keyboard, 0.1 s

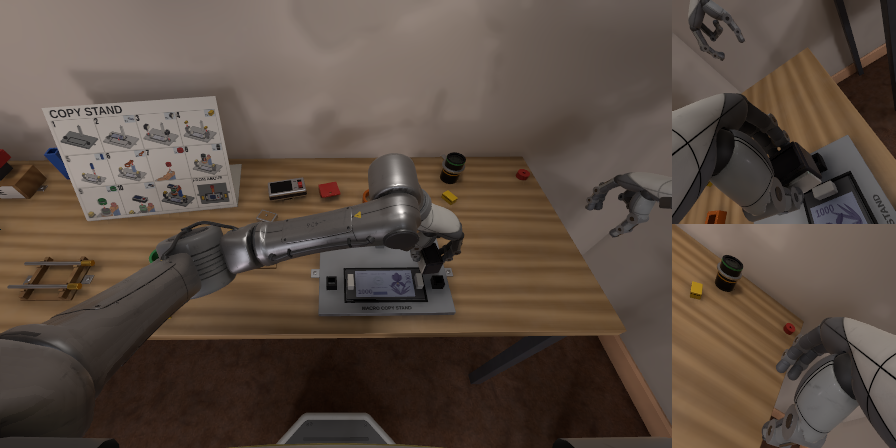R 576 504 413, -1 100 0, -1 0 100, 56, tips 13 15 135, 25 87 136, 7 87 135, -11 44 71. L 196 542 341, -1 100 -1, -99 -1 -12, 34, tips 14 -24 134, 25 -75 135, 7 -75 136, -11 -46 60. Base. Head 0 52. Camera 675, 0 79 62, 100 0 0

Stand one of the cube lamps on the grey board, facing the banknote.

L> d12 f4 s2 e2 x15
